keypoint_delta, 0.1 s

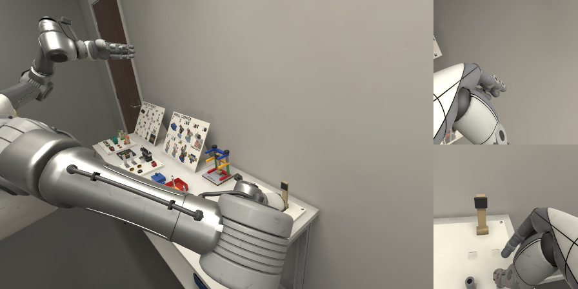R 129 573 634, -10 88 46, 98 1 19, 10, tips 15 32 134, 16 69 135, 7 47 80, -11 43 71. L -353 -10 951, 99 11 11, 12 -12 -99, 104, tips 9 10 133, 25 -112 135, 7 -113 135, -11 -113 131. Base. Camera 684, -4 42 91, 100 9 0

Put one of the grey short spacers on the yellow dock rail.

R505525496497499503506499504t500498501i499503500m500500501r500501501 L500500500501500501501501501 B500500500
